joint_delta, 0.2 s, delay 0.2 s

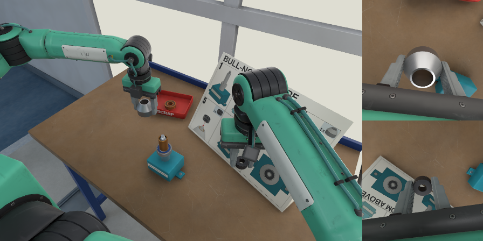R joints -25 95 42 124 102 -101 -160, 407 -444 1014, 0 -1 -100, -31 95 -1, 29. L joints 97 5 -93 84 -83 89 -101, 564 -98 945, 0 0 -100, 0 -100 0, 57. Torso joints 553. Base. Camera 47 -446 1480, 66 28 -70, 37 -93 -2

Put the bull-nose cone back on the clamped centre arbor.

R500500500500500500500490 L556434539498553535570490 B500500500
